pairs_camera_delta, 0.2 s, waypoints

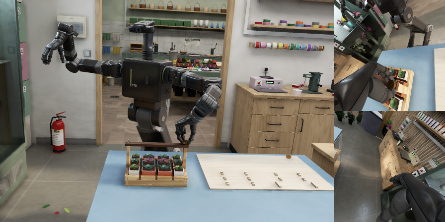R -665 -294 1804, -5 97 25, -47 20 -86, 96, tips 15 -12 123, 21 106 124, 4 106 125, -13 107 122, -28 104 102. L 86 135 1374, -6 96 26, 74 22 -64, 20, tips 15 -28 124, 24 -63 125, 6 -64 125, -10 -43 56, -22 -41 51. Base. Camera 657, 5 -97 -26

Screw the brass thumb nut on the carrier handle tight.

R: position x=+0 y=+0 z=+0 rotation rx=-0.1 ry=+0.0 rz=+0.0 | L: position x=+0 y=+0 z=+0 rotation rx=-0.5 ry=+1.1 rz=-0.2 grip=-14 thumb thumb_x=+0 thumb_y=-4 thumb_z=+0 index index_x=+0 index_y=+1 index_z=+0 middle middle_x=+0 middle_y=+3 middle_z=-1 ring ring_x=+0 ring_y=+0 ring_z=+0 little little_x=+0 little_y=+0 little_z=+0 | base forward=+0 left=+0 turn_left=+0.0
